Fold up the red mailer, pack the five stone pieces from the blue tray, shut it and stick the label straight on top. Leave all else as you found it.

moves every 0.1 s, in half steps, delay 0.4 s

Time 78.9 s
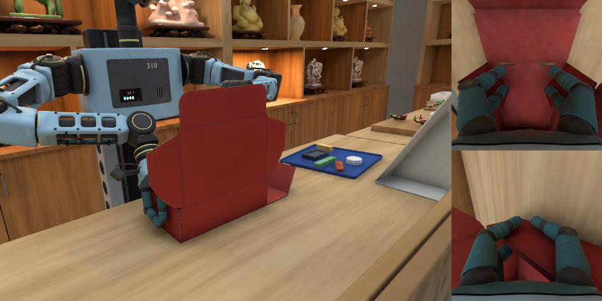C516 R464571392534573440449567553013t519485631i519514631m481515631r481486631e374518400 L501568430500600501561501421065t519541631i519459631m481459631r481541631e528514500

L575430560496500505500t500487500i500512500m500513500r500488500
Ri500500501 L565404551494500509500t500489500i500512500m500512500r500488500
L568406552491500512500i500505500m500506500r500494500
L583432566489500516500i500505500m500504500r500495500
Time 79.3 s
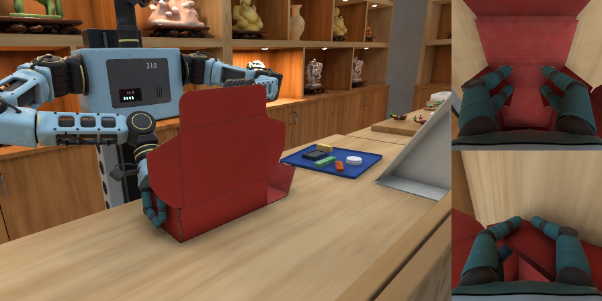C516 R464571392534573440449567553013t519485631i519514631m481515631r481486631e374518400 L508566435500600500561500421041t519528631i519471631m481471631r481529631e533512510

L581464562491500515500t500493498i500509497m500510497r500491497
L555486543t500499500i500503500m500502500r500498500
Lt500501500
L505498504m500497501
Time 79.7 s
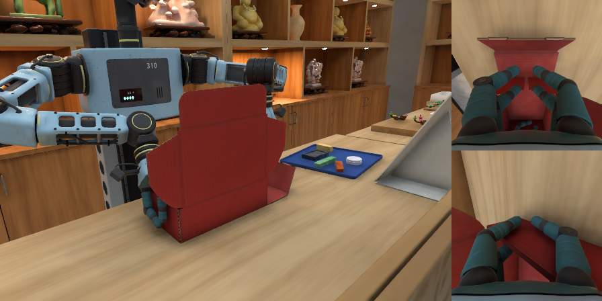C516 R464571392534573440449567553013t519485631i519515631m481515631r481486631e374518400 L520552444495600495561499421017t519515631i519482631m481483631r481517631e538507524

hold
Ri500500499
L503502505
L531514528497500502500
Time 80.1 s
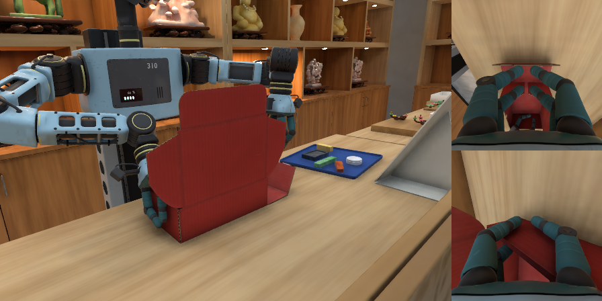C516 R464571392534573440449568553013t519485631i519515632m481515631r481486631e374518400 L529549451489599491561500421010t519513631i519487631m481487631r481513631e539507531

L562534554496498505500
L569566558496498505500
L553598547498498501500
L522616520508500490500
